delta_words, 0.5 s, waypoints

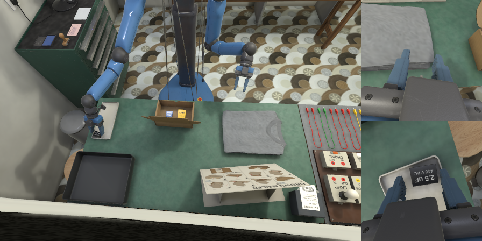R -581 1050 456, -11 90 -42, -97 0 25, 60. L 287 905 638, -24 52 -82, -96 0 28, 40. Base. Camera 1088, -5 90 44, 100 6 0

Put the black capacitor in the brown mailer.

R right 8 down 8 near 4 L right 0 tipaway 1 B500500500
